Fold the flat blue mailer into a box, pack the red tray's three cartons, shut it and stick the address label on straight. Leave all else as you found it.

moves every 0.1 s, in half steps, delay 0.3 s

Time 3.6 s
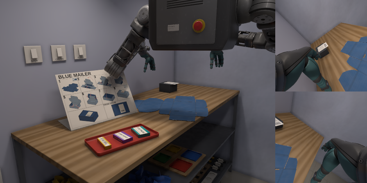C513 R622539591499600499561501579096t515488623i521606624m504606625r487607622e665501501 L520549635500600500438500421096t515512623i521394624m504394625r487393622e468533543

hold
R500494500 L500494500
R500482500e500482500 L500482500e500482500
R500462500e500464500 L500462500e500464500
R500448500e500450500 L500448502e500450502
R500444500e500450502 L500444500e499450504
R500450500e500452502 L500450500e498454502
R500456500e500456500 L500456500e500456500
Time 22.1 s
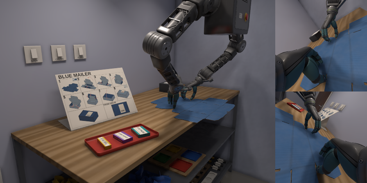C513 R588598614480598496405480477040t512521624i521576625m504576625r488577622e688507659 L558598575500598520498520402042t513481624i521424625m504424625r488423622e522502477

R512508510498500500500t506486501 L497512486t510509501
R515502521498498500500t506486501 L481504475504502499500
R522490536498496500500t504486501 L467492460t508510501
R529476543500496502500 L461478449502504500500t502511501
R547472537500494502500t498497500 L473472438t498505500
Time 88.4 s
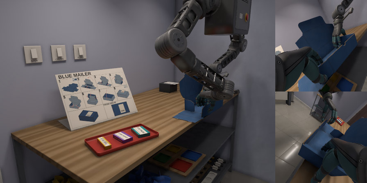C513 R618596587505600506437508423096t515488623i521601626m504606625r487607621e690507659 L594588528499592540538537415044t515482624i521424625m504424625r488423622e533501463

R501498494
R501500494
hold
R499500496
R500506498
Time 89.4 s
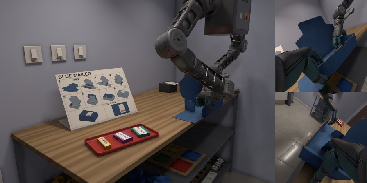C513 R619597584504600505437507423096t515488623i521601626m504606625r487607621e690508657 L594588528499592540538537415044t515482624i521424625m504424625r488423622e533501463

R502520502
Rm499503501
Ri501506498m499504502
hold
Ri501507498m499505502 L500498498
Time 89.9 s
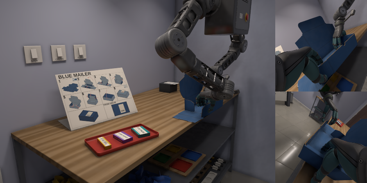C513 R618599584502600503437504423096t515487623i521601626m505604624r487607621e690509657 L594588528499592540538537415044t515482624i521424625m504424625r488423622e533501463

Ri500503499
Ri499500500m499506501
Rt501501500
Rm499507501
Rm499508501 L497498496
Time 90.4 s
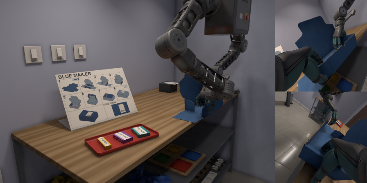C513 R618599584501600503437503423096t515488623i521607624m504604625r487607621e690508657 L594588528499592540538537415044t515482624i521424625m504424625r488423622e533501463

Rt500499500
R500518502m499508501
Rm499509501
hold
Rm498510500
Rm498510499 L490500502502506502500
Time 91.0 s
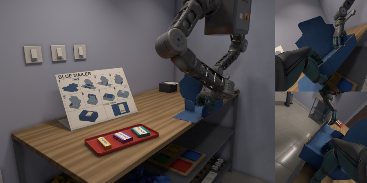C513 R618598584501600502437503423096t515487623i521606624m504604626r487607621e690508657 L594588528499592540538537415044t515482624i521424625m504424625r488423622e533501463

Rm498511499 L476500513505518503500
L468500523509528502500
Rm499511499 L471498528509532502500e462476514
Rm498511498 L481498526508534500500
L484496530508536500500
Rm498511498 L488496533510536500500
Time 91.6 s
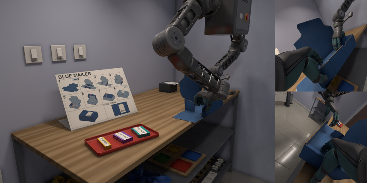C513 R618598584501600502437502423096t515488623i521606624m504605626r487607621e690508657 L591588531502590543529540413044t515483624i521424625m504424625r488423622e530499463

L492496540510534500500
Rm499511499 L501498545506532501500
L507500545502528502500t499498500
L510500537498520500500t499497500
L507500523498512500500
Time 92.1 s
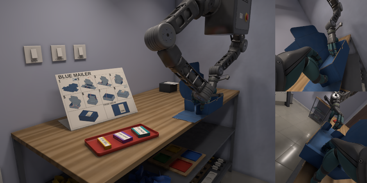C513 R619599584501600503437503423096t515488623i521606624m504606625r487607621e690508657 L589587539515587548502548412046t515484624i521424625m504424625r488423622e522494467

L502498510r500499500
L500500500500502500500t500497500
hold
hold
hold
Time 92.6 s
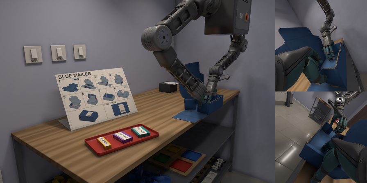C513 R619599584501600503437503423096t515488623i521606624m504606625r487607621e690508657 L591587547522587545488548413045t515483624i521424625m504424625r488424622e520495472

Rm499511500 L514500509492508502500
L529502521486518503500
R500518500 L540502526484522503500t501499499
Rm498512499 L539502520485522505500
L539502510485518505500t502499499
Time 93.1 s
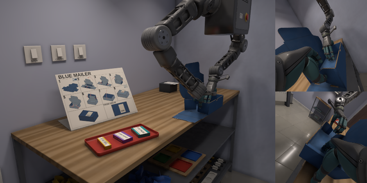C513 R618599584501600503437503423096t515488623i521606624m504606625r487607621e690508657 L592588548522587543487546412043t514482625i521424625m504424625r488423621e520496472

L538502506485516505500t502499500e501520522
L537502502485514505500
L529502500487510507500
Rm499505500 L503500493496498503500t502500501
Ri501500500m500498501 L476498493505486497500
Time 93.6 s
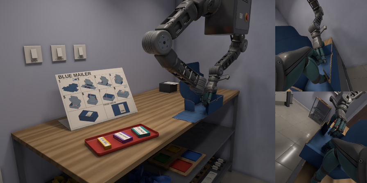C513 R619598584501600502437503423096t515488623i521606624m504606626r487607621e690508657 L602588552525593527470534411044t515482624i521424625m504424625r488423622e520500476

Rm500496502 L457500491511480496500
Rm500493503 L458498492513480495500
Rm500491503 L475498497509486496500
Rm500489503 Lt500501500
Rm501487503
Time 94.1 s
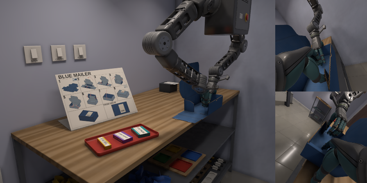C513 R618599584501600503437503423096t515488623i521605624m503618623r487607621e690508657 L601588552523593527473533410043t516482625i521424625m504424625r488423622e521500474

Rm501485503
Ri500502499m501484503 Lt500501500
Rm501483503 Lt499501500
Ri500503499m501482503
Ri500505498m501481503 L505500503
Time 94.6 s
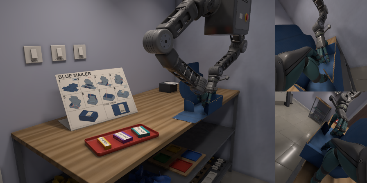C513 R618599583501600502437503423096t515488623i521604625m503615623r487607621e690509657 L598588552523592532479537410044t516482625i521424625m504424625r488423622e522499472

Rm501480503
Rm501480504
Ri500504499m501480504 L502502502
Ri500505498m501479504
Ri500502499m501479503 Lt501499499
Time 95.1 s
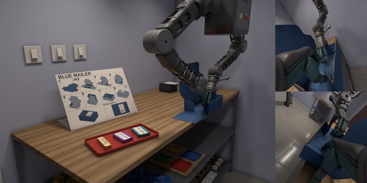C513 R617599583501600502437503423096t515488623i521605625m504611623r487607621e689509657 L598588552523592532479537409045t514483625i521424625m504424625r488423622e522499472

Ri500499500 L499490496502496502500t501508499i500491500m500492500r500492500
Ri500498501m500482503 L489460476505484503500t501524499i500480500m500480500r500482500
L480434453507472505500t502532498i500475500m500475501r500473500
L482432441507466505500t501526497m500479500r500479500
Rm500489502 L494448442507464505500t500510498
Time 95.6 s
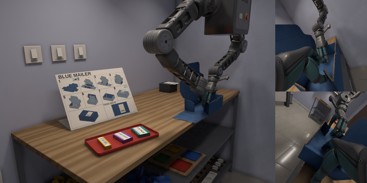C513 R617599583501600502437502423096t515488623i521607623m505604625r487607621e690509657 L598588552522592533479537410048t515484624i521422625m504422625r488421622e522499472

Rm500491502 L509468445505464505500t499499500i500497499
Rt499501500m500492503 L516482441505464505500t499496501
Rm500493503 L520492437505464503500
Rm500494503 L518500427504464501500
Rm500495502 L517512415504466497500
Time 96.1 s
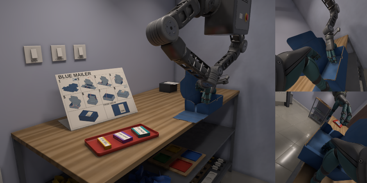C513 R617598583501600502437502423096t515487623i521606624m504600626r487607621e690509657 L595574539509591541503541409096t516515622i521396625m504394626r487393622e526489460

Rm500496502 L513524405504468497500
Rt501500500m500497502 L512530399503470495500
Rm500498502 L512532399501470496500
Rm499499501 L511538408501468494500
Rm499500501 L508550423503468493500
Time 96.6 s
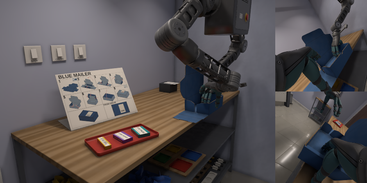C513 R617598583501600502437502423096t514488623i521606624m504601626r487607621e690509657 L598575520496589545530544415096t515512623i521396625m504394625r487393622e534494456

Rm499500501 L504572448505468493500e555556517
Rm500501501 L500588469505468493500e561562526
Rm500501502 L499594486503468493500e565562529
Rm500502502 L500584490503472493500
L499556494501482496500
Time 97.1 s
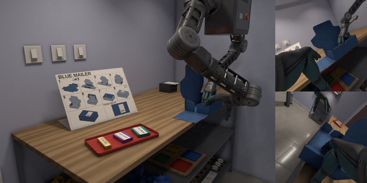C513 R618598583501600502437502423096t515488623i521606624m504603626r487607621e690508657 L600586499489588545554544428096t515512623i521396625m504394625r487393622e545503456

Rm500502501 L497528496500490498500
hold
Rm499502501
Rm499503501 L500500498
hold
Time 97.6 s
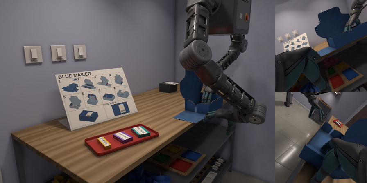C513 R618598584501600502437502423096t515488623i521606624m504604626r487607621e690508657 L600603497484588545569543441096t515512623i521396625m504394625r487393622e558513461

Rt500499500m499504501
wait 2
L497498496
Rm499505501
L497500496
L497500496
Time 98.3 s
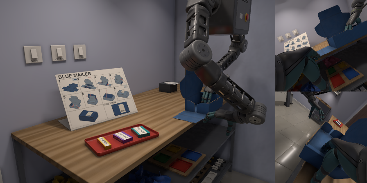C513 R618599584501600502437503423096t515487623i521606624m504605625r487607621e690508657 L600604497483588545569543441096t515512623i521396625m504394625r487393622e558514461

hold
Rm500505501
hold
Rm500506501
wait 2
Rm499506501
hold
Rm499507501
hold
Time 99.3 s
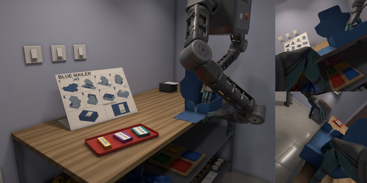C513 R618598584501600502437502423096t515487623i521606624m504605626r487607621e690508657 L600604497483588545569543441096t515512623i521396625m504394625r487393622e558513461

Rm499507500 L502520500502498500500
L510562500508490498500
L508582509510486498500
Rm499508499 L490562522508490498500
Rm499508500 L464530532504494499500
L448510535
Rm499506500 L456492532
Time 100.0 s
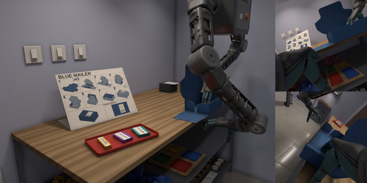C513 R619598584501600502437503423096t515487623i521606624m504607625r487607621e690508657 L601615499481586548573545448096t515512623i521396625m504394625r487393622e567519466

L473470516500500502500
Rm499507500 L488450500
L499440496500500502500e465478481
L502434502
L506430507
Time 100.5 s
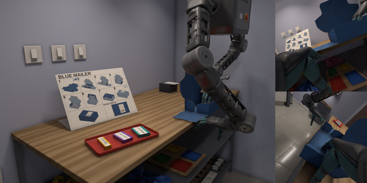C513 R618599584501600502437503423096t515487623i521606624m504606625r487607621e690508657 L593614506480585549574546450096t515512623i521396625m504394626r487393622e562519467

L511428514502500502500m500498499
L519428525
L530434535i500498499m500497499
L538442543i500496498m500499500
L538450547500502498500i501495498m500500501
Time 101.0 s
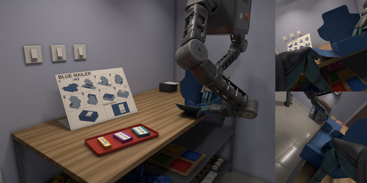C513 R618598584501600502437502423096t515487623i521606624m504606625r487607621e690508657 L595597508479585549573547450096t515512623i521397625m504394625r487393622e554512462

L535456550497506495500i501494498e495504507
Rm500508499 L524462548492510489500t500498501i502495498m500503500r500502500e481496506
L508466547485514485500e463484499
L493468544479518480500t500494502i501500500m500501500r500504500e449470492
L480470543475520479500t500491502i500502500m500500501e439462492
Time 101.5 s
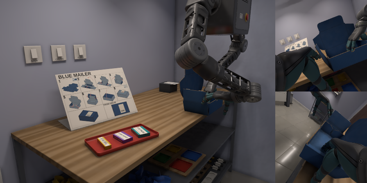C513 R618598584501600502437503423096t515487623i521606624m504606625r487607621e690508657 L603584519483586548573544448096t515512623i520396625m504393626r487393622e553512461

Rm500507500 L476474542472522481500t500487503i500504501m500502501
L476478544469522486500t500484502i501505501m500504500
Rm499507501 L476484542469526488500t501478501i501506501m500506500r500502500
L478492541472528492500t501469498i501511501m500509500
L477498535475532497500t501479498i501505501r500503500
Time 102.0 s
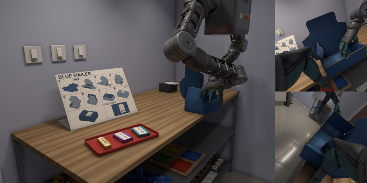C513 R618599584501600503436503423096t515487623i521606624m504606625r487607621e690508657 L602577530504595530569520430085t515500626i519406627m504396626r488398622e542505460

Rm499508500 L478502533478536501500t501485496i501505498m500512499r500504500
L479506527480538502500t499528499i502485496m500502499r500506500
L480510523482538504500t499534500i503477494m500496500r500502500
Rm499508500 L481512518485540507500i503473494m500493500e468496525
L480514514487540507500i503481495e469496527
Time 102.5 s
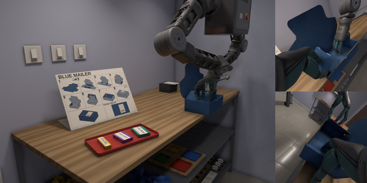C513 R618599584501600502436503423096t515487623i521606624m504606625r487607621e690508657 L597575539512599506548500412037t516469624i519424628m504410625r488402622e532499462

Rm500508500 L480514512489540506500t500500499i502492497m500502500r500502500
L481512508493540506500i501499499
L481510508495542507500i499509503
L481510506497542507500i498510504
L481510508497542507500t500496500i498513503m500501500r500504500
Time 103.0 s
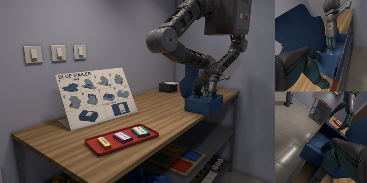C513 R618599584501600502437503423096t515487623i521606624m504606625r487607621e690508657 L593577543507600493516492402085t515501624i523395621m504407625r488405622e525498467

L483510506497540505500t500491501i499511502m500502500
Rm499508500 L485508505498540502500t500498500i500504500m499500500e470484525
L485506505500542500500
L483506508502542500500i500498500
L483506508502542498500m500496501
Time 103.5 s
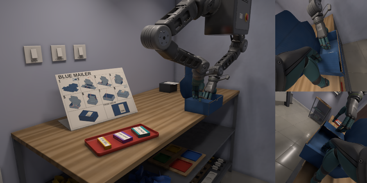C513 R618599584501600502436503423096t515487623i521606624m504607625r487607621e690508657 L589580545498600491480491402068t515494625i521411626m504412625r488409622e519494471

L485506507504540497500
L487504507504538497500
L491504504502532498500m500497500
L492502502500520500500e488492519
L496502499e499500504
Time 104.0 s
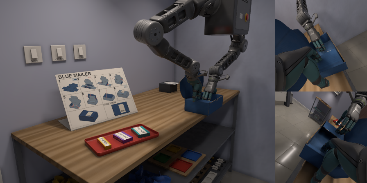C513 R618599584501600502437503423096t515487623i521606624m504607625r487607621e690508657 L585581547497600495447494415072t515497624i521410625m504410625r488409622e512489477

L499502496498502500500m500499500e502502498
hold
Lm501500500
L498500498500500500500
Lm500501500
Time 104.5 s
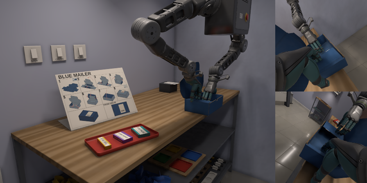C513 R618599584501600502437503423096t515487623i521606624m504607625r487607621e690508657 L584581548497600496437495423073t515497624i521410625m504408625r488409622e509487481

hold
L499502496500500500500t500495500i500504500m500505500r500504500
L497506496509500492500i500505500
Rm499507500 L495510497519500484500m500505500r500504500
L493514495525500481500t500494500i500502500m500501500
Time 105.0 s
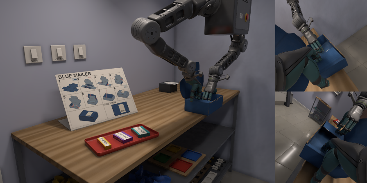C513 R618599584501600502437503423096t515487623i521606624m504607625r487607621e690508657 L584581548497600496437495423073t515497624i521410625m504409625r488410622e509487481

L495514495525500481500t500487500i500506500m500503500r500505500
L497512496520500486500t501476497i500513499m500507499r500505500
L497510496512500489500t502466492i499521498m500512499r500505500
L498510498507500494500t503467489i499523496m500514498r500506500
L498508500t502479494i500516497m500512499r500509500
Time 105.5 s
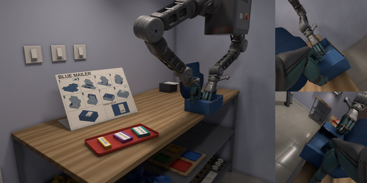C513 R618599584501600502437503423096t515487623i521606624m504607625r487607621e690508657 L584583549511599513438517424053t516484624i521417625m504415625r488416622e512486474

L505506505t500489498i500508499r500510500
L508508509498502502500t499499501i500502500m500500501
Rm499510499 L508512509495502505500t499503502i500498501m500496502
L506516509491500508500t499504501i501496500
Rm499510499 L506518507484500511500t500503501i501495501m500497501
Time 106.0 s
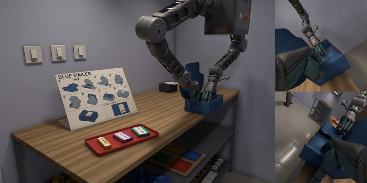C513 R618598584501600502437502423096t515487623i521606624m504604626r487607621e690508657 L584585548514597517439522424020t516467622i520433624m504432623r488428622e514486471

L503518504479500517500t501499499
Rm499509500 L502518502476500521500t501496499i500499500
L500522500474498522500t501493499i499503500m500502500r500503500
L500526498473500520500
L497528496475500519500i500503500m500503500r500502499
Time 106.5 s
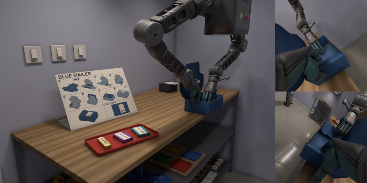C513 R618599584501600503437503423096t515487623i521606624m504607625r487607621e690508657 L585588550505600506437508423034t516475624i521428625m504426625r488430622e512489477

Rm499508500 L497528496477500519500t501493499i500503500m500503500r500502500e497528554
L499526496479500517500t501492498i500504499r500501500e498528551
L497520496484500511500t500491498i500505499m500503499e500520541
L497514495489500508500t500490497i500505499r500502500
L494512491t501488497
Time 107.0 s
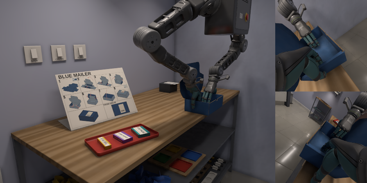C513 R618599584501600503437503423096t515487623i521606624m504607625r487607621e690508657 L584594549489598487438482424026t516471624i521431625m504430625r488433621e510496489

L494514491495500505500t501486497m500502500
Rm499507500 L492514489t501485496i500504500m500502500
L491516488t501483495i500505499
L489516488495498503500t501484496i500507499m500504500r500502499
L489518486t501483495i500508498m500504499
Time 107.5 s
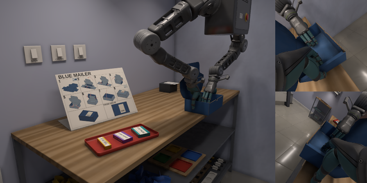C513 R618599584501600502437503423096t515487623i521606624m504607625r487607621e690508657 L585595549484597481438475425026t516472624i521433624m504431624r488434622e510499495

L489516484500500500500
Rm499506500 L486514480507500494500t501480494i500509498m500505499
Rm499505501 L483510479512500489500
L483508479514500489500t501480494i500510498m500505499
L486508480512500489500
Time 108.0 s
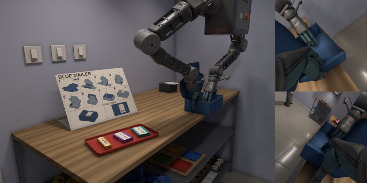C513 R619599584501600502437503423096t515487623i521606624m504608625r487607621e690508657 L584595549485597483438477425024t516471624i521434624m504432624r488434621e511498494

L486508482511500492500t501481494i500514497m500507498r500504499
Rm500502501 L491506488509500492500t502480493i499516496m500508498
Rm500500501 L494504491507500494500t502479492i499516495m500509497r500505499
Rm500498501 L496502493505500497500t502478492i499517495m500509497
Rm500497501 L497500495505500497500t502477492i500517495r501505499
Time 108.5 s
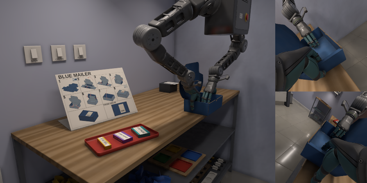C513 R618599584501600502437502423096t515487623i521606624m504612625r487607621e690508657 L583595547495600494436493423021t516468623i521433625m504432625r487433621e511494485

Rm500496502 Lt502478491i500517494m500508497r501505499
Rm500496502 Lt503477491i500517494m500507498r500505499
Rm500496502 Li500516494m500507498r500505499
Rm500495502 Lt503478491i500514495r500502500
Rm500495502 Lt503476489i499515494m501506498r500502500
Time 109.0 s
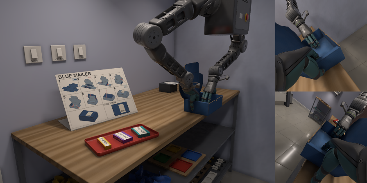C513 R618599584501600502437502423096t515488623i521606624m504610624r487607621e690508657 L582595546498600498436498423008t516461621i521440624m504439623r488438621e511492481

R505510505m500494502 L505500503500504500500t502478491i499514495m501505499
R508500507 L507502505496512503500t502484494i499511496m500503499
R505486505m500493503 L508506507493518506500t501487495i499509496m500502499
R505474505 L505508505489522508500t501489496i499508497r500501500
R502452500m500498500 L502508502491520508500t500491497m500501500
R503426495m500502498 L500508500495512505500t500493498i500508498m500500501
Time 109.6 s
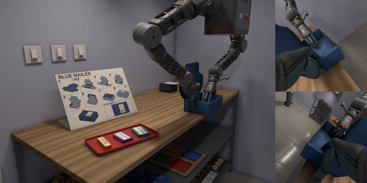C513 R618598584502600503437504423096t515487623i521606624m504609625r487607621e690508657 L582595546497600498434497425004t516460622i521441624m504441623r488441621e510492483

R502410489500504500500t500505501i500495501m500498498r500495500
R501416484498510502500 Lt499492498
R499438474496518503500t500506501i500495501m500496500r500495500 Lm500501500
R497462466496524503500t500507502i500496501m500499501r500497500e521506475
R493480458495530505500t500501500i500499500m500499500e524516460
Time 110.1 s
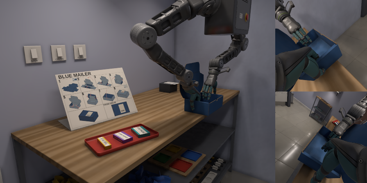C513 R619584583504600505436507423096t515489623i521604625m504603626r487605622e693505659 L582595547493600494426490434006t517461623i520441624m504441624r488442621e507492493

R493494455493534508500
R494498452493538508500
R494500452493538508500 Lt499492498
R494500452493538508500
R492502453495536507500
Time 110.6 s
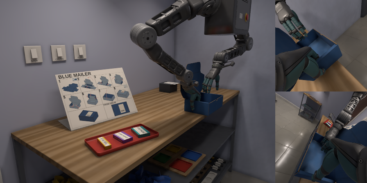C513 R617575575501600501421501439089t516495625i521599626m504600625r488600622e699506652 L582595547493600494426490434006t517462623i520441624m504441624r488442621e507492493

R492502453495538507500
R492502453493538508500
R494500452493538508500
R492500453496536509500
R490502451496538509500e517492407
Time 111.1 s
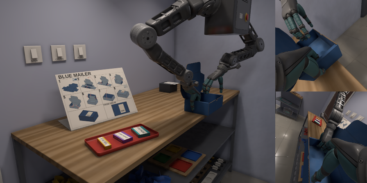C513 R615575563495600496405494468091t515494624i521600625m504600625r488600622e708509631 L582595547493600494426490434006t516462624i520441624m504442624r488442621e507492493

R486506452495538507500
R482510451495538507500
R477516448496538509500
R473520448498536509500
R469522451499534506500
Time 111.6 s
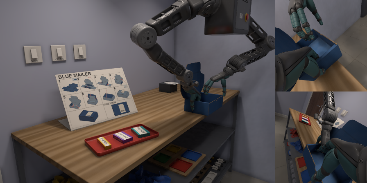C513 R613575551487599494401487501091t515494624i521600625m504600625r488600622e714507608 L582595547493600494426490434006t516462624i520441624m504442624r488442621e507492493

R471518461499528506500
R481512475499518504500
R492506489500510502500
hold
hold
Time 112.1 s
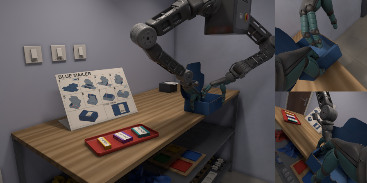C513 R606580539480598497407482531091t515494624i521600625m504600625r488600622e708509587 L582595547493600494426490434006t516462624i520441624m504442624r488442621e507492493

hold
hold
Lt498492497
R498500500
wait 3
R496510499
